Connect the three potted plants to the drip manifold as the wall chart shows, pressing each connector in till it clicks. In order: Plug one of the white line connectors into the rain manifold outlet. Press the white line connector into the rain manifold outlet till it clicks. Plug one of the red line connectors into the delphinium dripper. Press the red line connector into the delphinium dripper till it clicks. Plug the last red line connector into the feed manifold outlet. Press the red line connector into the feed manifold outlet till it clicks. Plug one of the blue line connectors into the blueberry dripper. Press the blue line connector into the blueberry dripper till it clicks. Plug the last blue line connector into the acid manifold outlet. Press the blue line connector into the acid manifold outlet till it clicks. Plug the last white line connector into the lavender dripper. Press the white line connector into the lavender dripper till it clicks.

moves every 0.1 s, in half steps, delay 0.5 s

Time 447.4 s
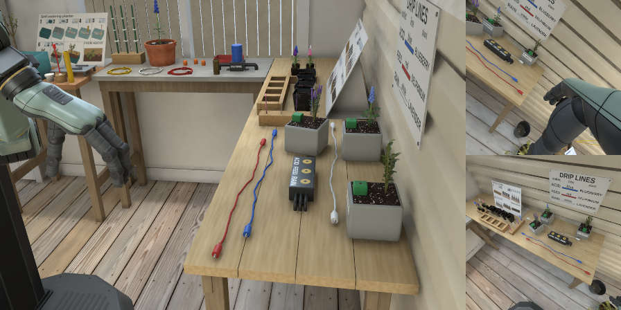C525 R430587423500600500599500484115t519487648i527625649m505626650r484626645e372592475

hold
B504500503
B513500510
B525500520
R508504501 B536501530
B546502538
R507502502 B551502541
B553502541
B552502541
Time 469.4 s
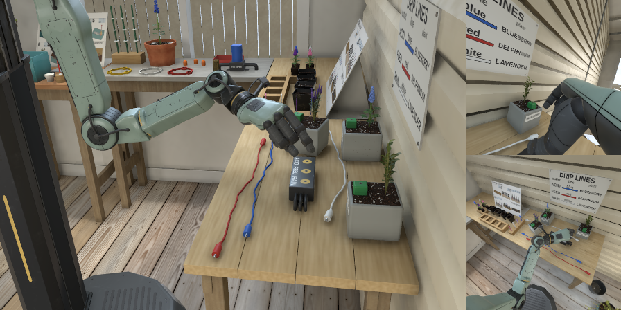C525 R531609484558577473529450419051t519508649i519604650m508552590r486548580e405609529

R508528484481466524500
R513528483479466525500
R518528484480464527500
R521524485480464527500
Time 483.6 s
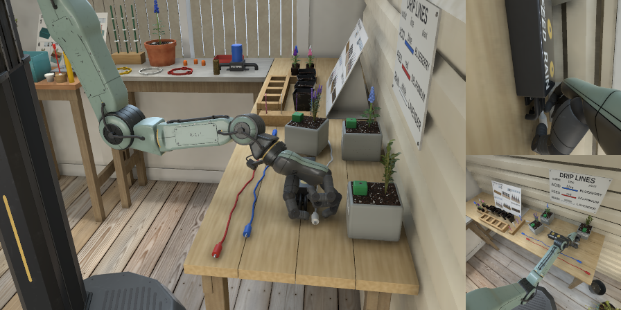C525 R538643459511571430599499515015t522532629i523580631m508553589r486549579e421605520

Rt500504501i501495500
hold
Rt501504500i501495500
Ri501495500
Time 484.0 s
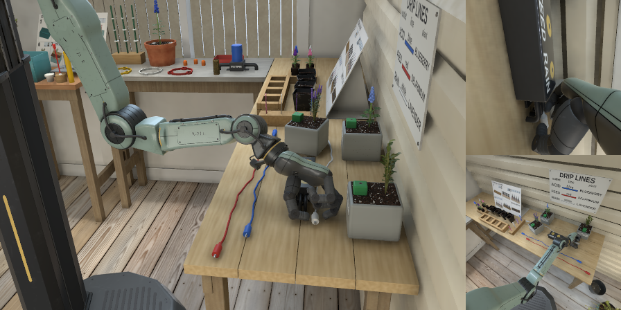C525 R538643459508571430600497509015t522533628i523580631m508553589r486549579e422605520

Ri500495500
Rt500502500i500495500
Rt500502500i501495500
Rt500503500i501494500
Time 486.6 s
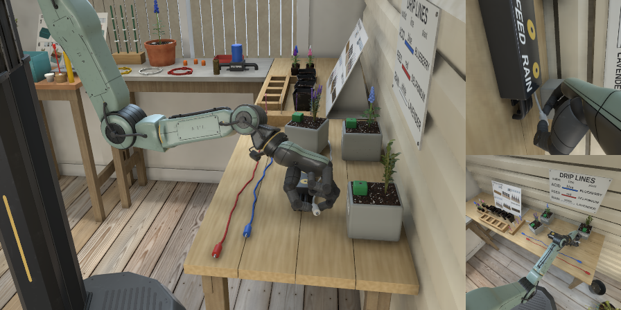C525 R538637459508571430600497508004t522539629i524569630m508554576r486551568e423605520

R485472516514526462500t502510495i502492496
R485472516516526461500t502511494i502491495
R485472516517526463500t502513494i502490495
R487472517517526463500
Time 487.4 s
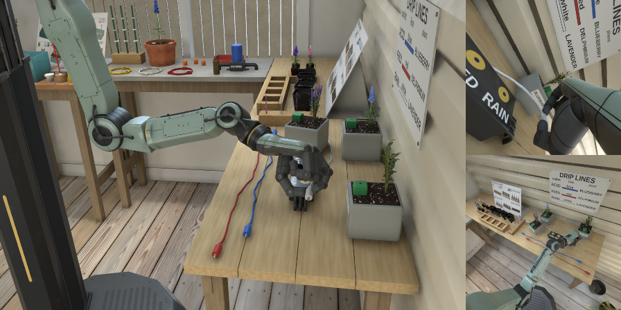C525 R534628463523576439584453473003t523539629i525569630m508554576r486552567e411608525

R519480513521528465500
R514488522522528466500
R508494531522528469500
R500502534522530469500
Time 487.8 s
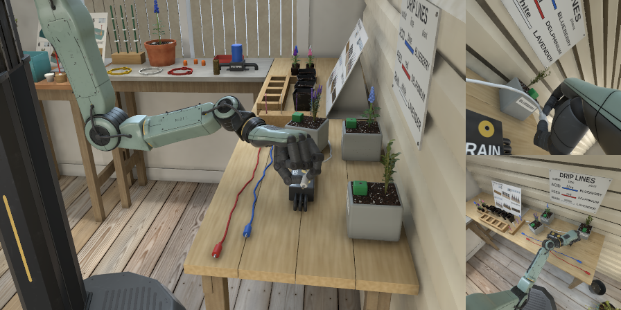C525 R533621466533577445558438447003t522539629i524569631m508554576r486552567e411608527

R498504534522530469500
R496506535523532471500
R496508535523532471500
R498510534522532472500
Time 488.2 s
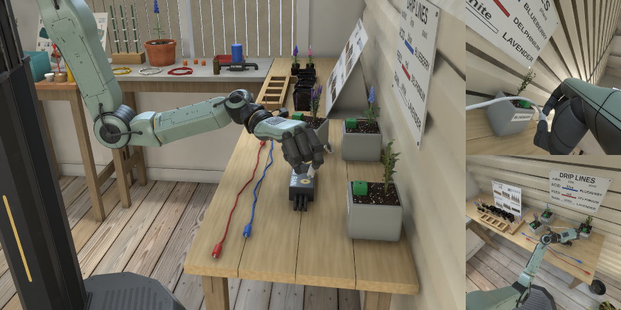C525 R537617469542576449531436430003t522539629i524569631m508554576r486552567e416607527

R496512532522532472500
R498514531523534473500
R497516527523534473500
R500516520521534475500
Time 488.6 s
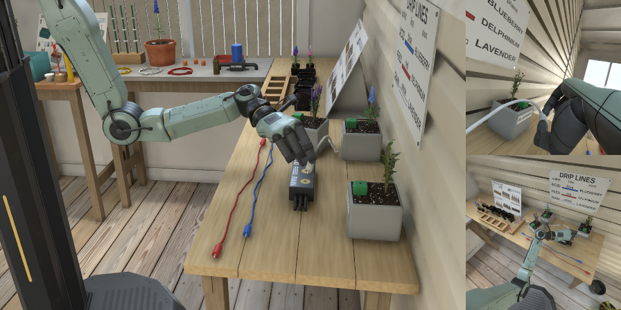C525 R537617477548573452498445416003t522539629i524569631m508554576r486552567e421606530

R499518513522534476500
R500516507519532479500
R501514504515526484500
R500510503512518489500
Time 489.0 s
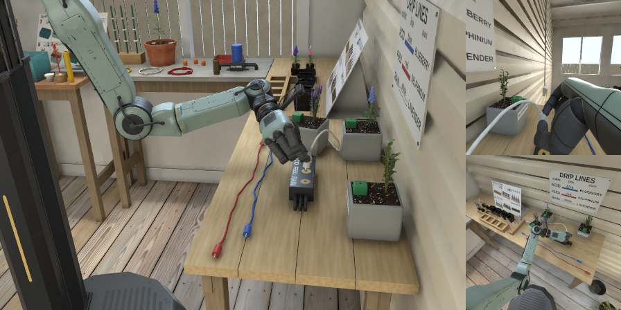C525 R536619484552569450466464413003t522539629i524569631m508554576r486552567e428604533

R500506500507512492500
R500504500505506496500t503512493i502491495
Rt502508496i501495498m500500499
hold
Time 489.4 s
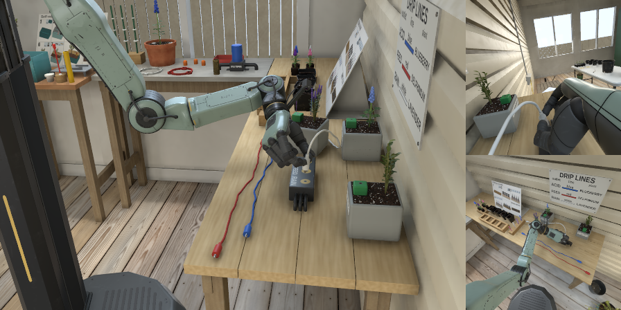C525 R536623487553566447440485422003t522539629i524569631m508554576r486552567e436600535

hold
hold
hold
hold
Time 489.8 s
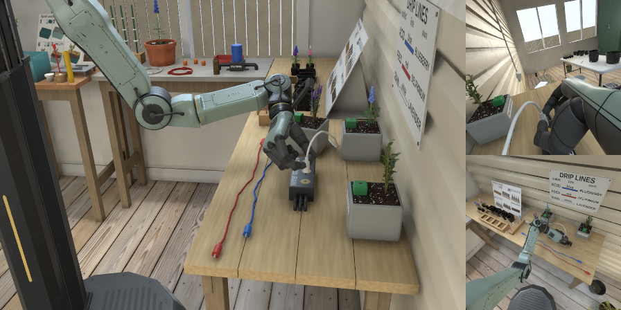C525 R536625487552566446431494428003t522539629i524569631m508554576r486552567e440598535

hold
R498506501502500496500
R497514500504500492500
R497516500504500492500
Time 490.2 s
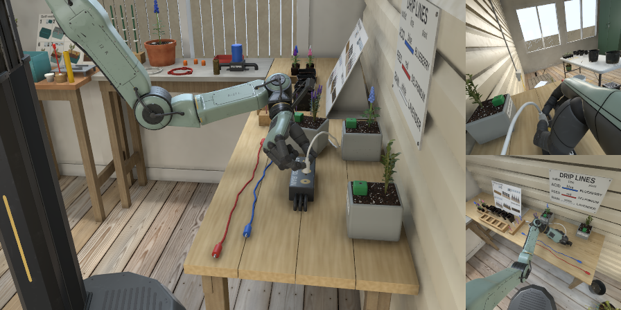C525 R536625487552566446431494427003t523539629i524569631m508554575r486552567e440598535

R497512500502500493500
R498510501
R500510500
R500510500
R500510500
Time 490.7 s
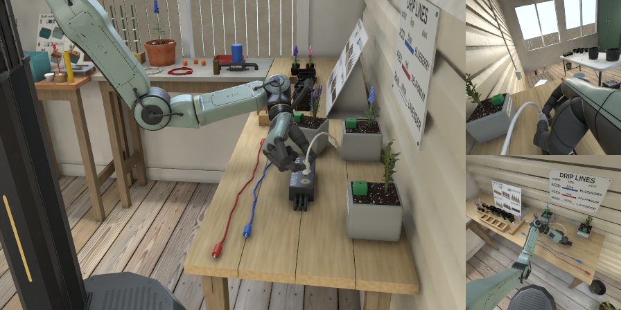C525 R536626487554566447431497427003t523539629i524569631m508554575r486552567e439599535

hold
Ri501494497m500500501
Rt501509496i501493497
Rt501510495i501492496
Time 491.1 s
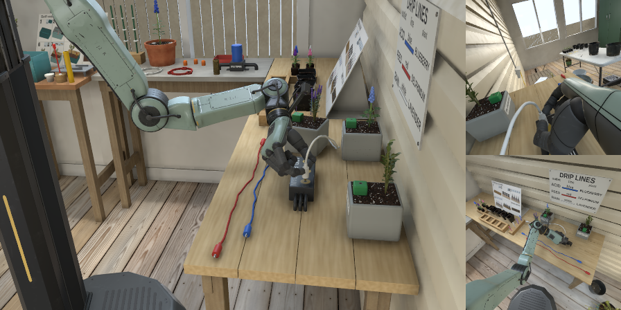C525 R536629487556565448431500427003t523539629i524569631m508554575r486552567e438600534

Rt502512494i502491495
Rt502513494i502490495
Rt502514493i502488494
hold
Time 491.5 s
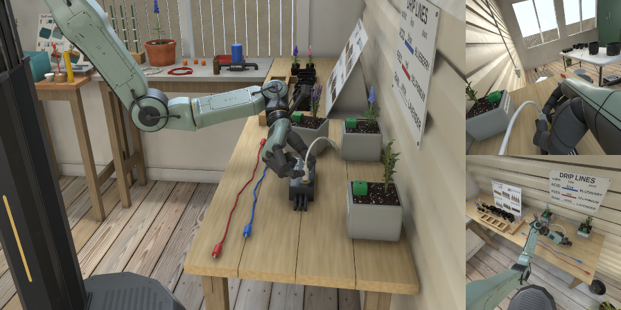C525 R536630487556564448431500427003t523539629i524569631m508554575r486552567e438600534

hold
hold
hold
R500506500500492500500
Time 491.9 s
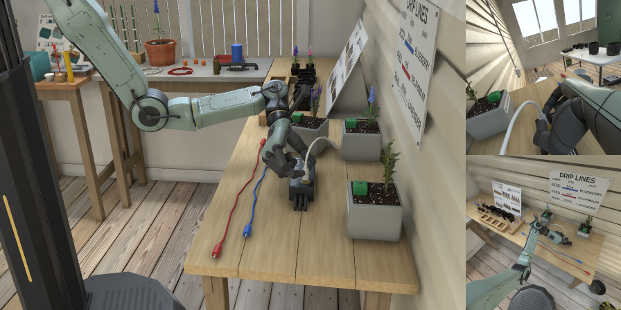C525 R536630487556565448431500427003t523539629i525569631m508554576r486552567e438600534

R500508500500480500500
R499510498500468500500
R498510497500460500500
R498510497500456500500
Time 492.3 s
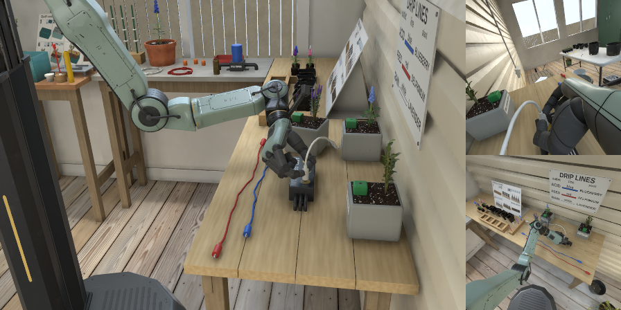C525 R536630487556565448431500427003t523539629i524569631m508554576r486552567e438600534

R499510496500458500500
R499508498500474500500
hold
R501508502500498500500
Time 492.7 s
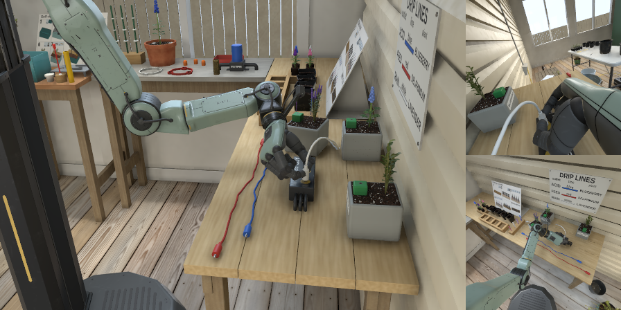C525 R536630488562565456442500419003t524540629i524569631m508554576r486552567e431603533

hold
R500506500
hold
hold
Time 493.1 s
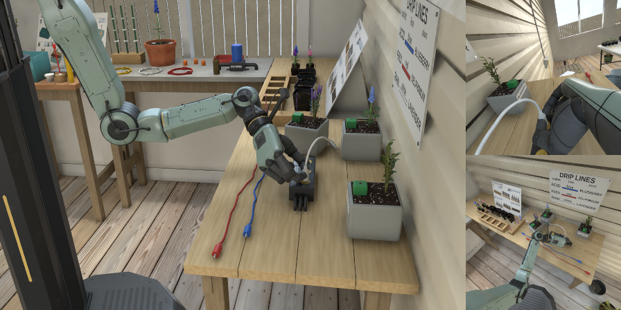C525 R536631488572565474466500406003t525540629i524569631m508554576r486552567e418607531

R500502500t499513494i502488493
R500498500t499510496i502491495
Rt500504499i501497499
R500498500t501500500i500501500
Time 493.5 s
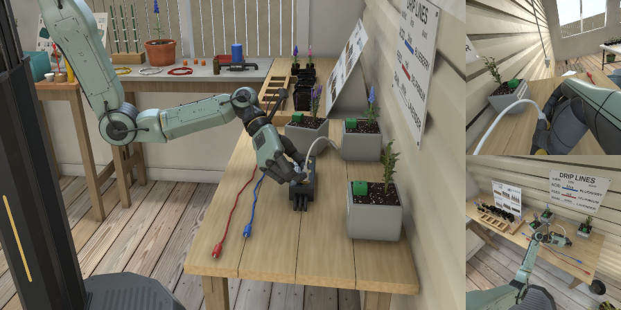C525 R536631488572565475467501406003t525540629i524569631m508554576r486552567e417607531

Rt501499500
Rt501499500
Rt501498499i500501499
Rt500497499i499503499
Rt500496500i499504500
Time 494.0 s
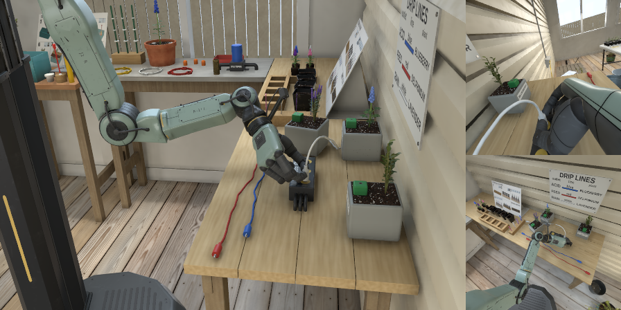C525 R536631488572565475467500406003t524540629i524569631m508554576r486552567e417607531

Rt499498500i499504500m500499503r500499502
Rt499500501m500499507r500499506
Rt498502500m500500507r500499506
Rt498502500m500500507r500499507
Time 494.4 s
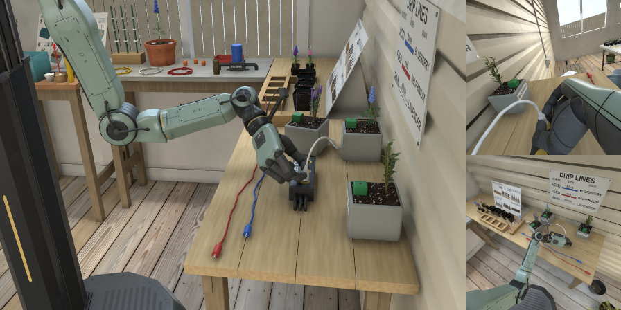C525 R536630488572565475467500406005t525538629i524571631m508554576r486552567e417607531

Rm500500507r500499506
Rr500498505
Rt500501500r500499503
Rr500499502
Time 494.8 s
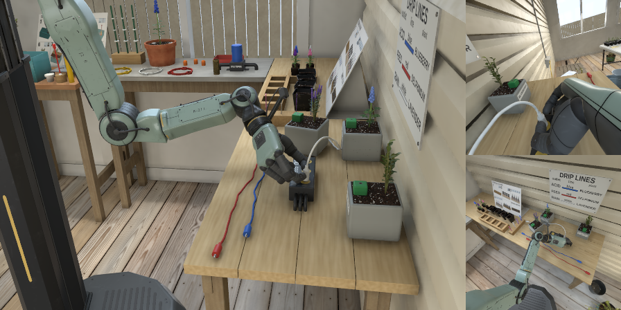C525 R536630488572565475467500406010t524535629i524575631m508553579r486551570e417607531

R506498501m500500501
R510498500i501498500
R507498500t500504500i501494500
hold
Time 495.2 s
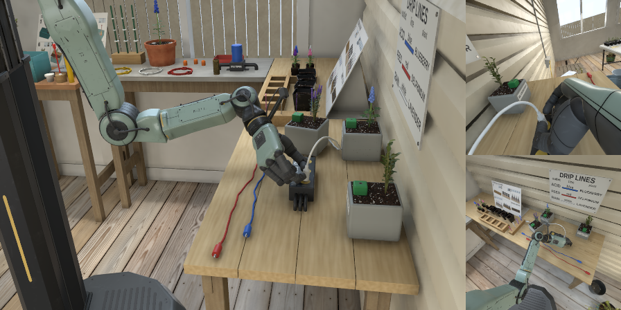C525 R536630488572565475467500406008t522537629i523576631m508553588r486549578e417607531

Ri501494500
R500500500t500502498i500496497
Rt501511494i502488493m500500497r500501497
Rt503520488i504481487m500499496r500500496
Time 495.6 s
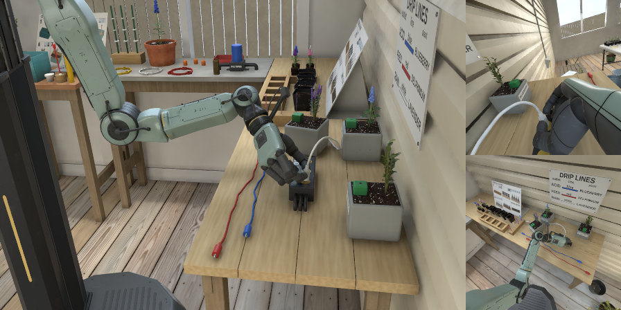C525 R537630488572565475467500406008t523537629i524575631m508553589r486548580e418607531

Rt503522488i504480487
Rt503523488i505478486m500500496r500500497
Rt502521489i504479487m500500496r500500497
Rt502517492i503483490m500500496r500500497
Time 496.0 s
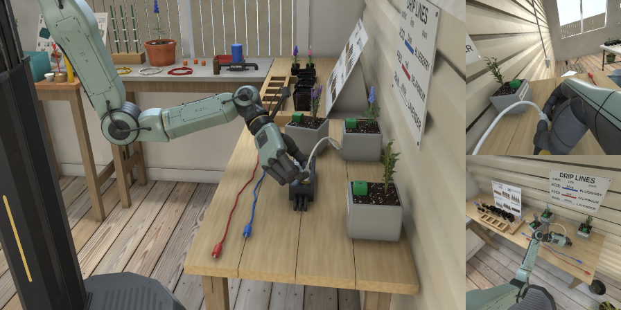C525 R537630488572565475467500406003t522539629i524570632m508553589r486548580e418607531

Rt502512494i503486492m500500496r500501497
Rt502510496i502489494m500500496r500501497
Rt501510496m500500496r500501497
R499504498m500500497r500501497
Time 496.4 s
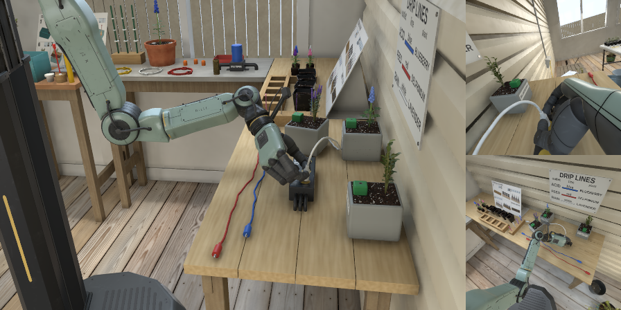C525 R537630488572565475467500406001t523541628i525570631m508552585r486548576e419607531

R497508500500502500500
R496512501500506500500t502512494i502488493m500502498r500501498
R497514502500510500500t502514493i502486492r500501498
R498514501501516502500t501517492i502484490r500501499
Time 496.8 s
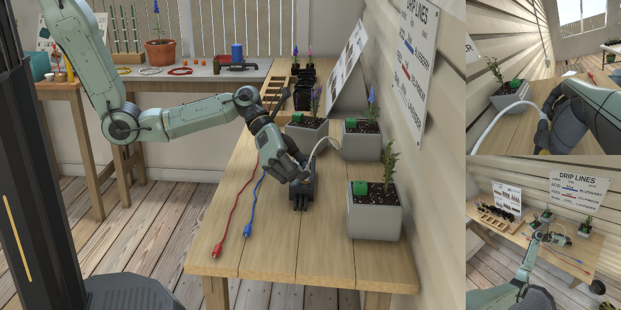C525 R537630488572565475467500406001t523541628i527569631m508552580r486549572e419607531

R498514501501520502500t501519491i502482489
R500514503500524503500t502521489i503480487
R501514504501526502500t502523487i505478486
R501514504501526502500
